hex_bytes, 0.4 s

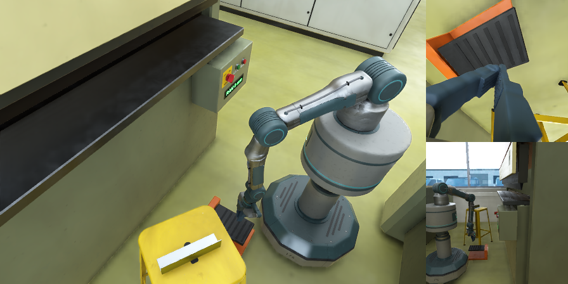R 209 1259 689, -16 99 -5, 30 0 -95, 0. Camera 1509, 4 72 69, 100 -6 0

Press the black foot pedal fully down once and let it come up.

8317FC93A800800800FFF
